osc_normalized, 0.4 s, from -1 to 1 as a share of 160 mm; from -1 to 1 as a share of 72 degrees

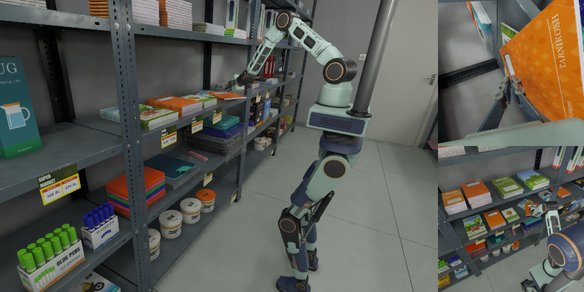R 734 -284 999, 77 -48 -41, -34 23 -91, 4. Base. Camera -66 1200 1263, 45 -81 -38, -86 -51 5

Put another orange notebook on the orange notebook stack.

[-0.542, -0.010, 0.019, -0.068, -0.115, 0.089, 0.64, 0.000, 0.000, 0.000]
